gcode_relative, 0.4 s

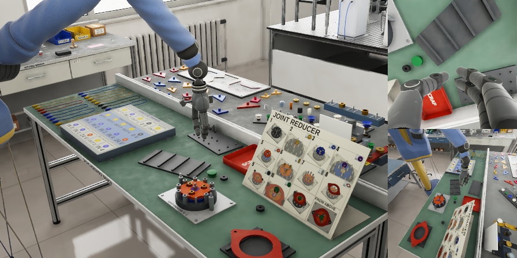R 430 -871 127, -1 -2 -100, 84 54 -2, 16, tips 0 -20 176, 15 18 178, -15 18 178. Base. Camera -1157 -1422 905, 85 32 -41, 32 -94 -6

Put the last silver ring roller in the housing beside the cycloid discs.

G91 G1 X96.4 Y12.2 Z-0.9 A0.5 B-0.1 C13.7 S15.7
